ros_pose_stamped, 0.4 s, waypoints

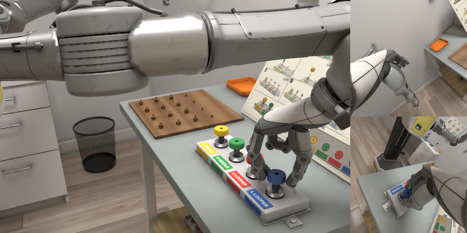R 652 -454 884, 1 2 -100, -62 78 1, 30, tips 15 27 134, 26 74 136, 7 74 135, -11 43 71. L 584 338 1087, 0 0 -100, -100 0 0, 104, tips 9 10 133, 25 -112 135, 6 -113 135, -11 -113 131. Base. Camera 381 -900 1222, 20 89 -41, 97 -24 -4
right_pose: {position: {x: 0.6523, y: -0.4541, z: 0.8843}, orientation: {x: -0.330, y: 0.944, z: 0.007, w: 0.010}}
right_gripper: {position: 0.0302}
right_thumb: {thumb_x: 0.0147, thumb_y: 0.0274, thumb_z: 0.1343}
right_index: {index_x: 0.0256, index_y: 0.0740, index_z: 0.1357}
right_middle: {middle_x: 0.0067, middle_y: 0.0738, middle_z: 0.1353}
right_ring: {ring_x: -0.0107, ring_y: 0.0435, ring_z: 0.0712}
left_pose: {position: {x: 0.5844, y: 0.3380, z: 1.0866}, orientation: {x: 0.707, y: -0.707, z: -0.001, w: 0.001}}
left_gripper: {position: 0.1037}
left_thumb: {thumb_x: 0.0088, thumb_y: 0.0100, thumb_z: 0.1331}
left_index: {index_x: 0.0249, index_y: -0.1124, index_z: 0.1349}
left_middle: {middle_x: 0.0065, middle_y: -0.1126, middle_z: 0.1353}
left_ring: {ring_x: -0.0113, ring_y: -0.1133, ring_z: 0.1313}
base: {forward: 0.0000, left: 0.0000, turn_left: 0.000}

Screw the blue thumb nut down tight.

right_pose: {position: {x: 0.6526, y: -0.4538, z: 0.8846}, orientation: {x: -0.640, y: 0.768, z: 0.002, w: -0.002}}
right_gripper: {position: 0.0306}
right_thumb: {thumb_x: 0.0146, thumb_y: 0.0275, thumb_z: 0.1343}
right_index: {index_x: 0.0256, index_y: 0.0746, index_z: 0.1357}
right_middle: {middle_x: 0.0067, middle_y: 0.0737, middle_z: 0.1352}
right_ring: {ring_x: -0.0108, ring_y: 0.0440, ring_z: 0.0706}
left_pose: {position: {x: 0.5840, y: 0.3383, z: 1.0868}, orientation: {x: 0.707, y: -0.707, z: 0.000, w: 0.001}}
